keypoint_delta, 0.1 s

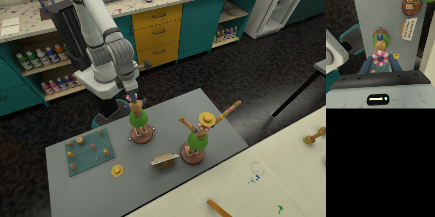R -134 558 459, 0 100 0, 45 0 -89, 49. Base. Camera 1662, 1 82 57, 100 -1 0

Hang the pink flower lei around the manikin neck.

R510506504504500491495500508 B500500500
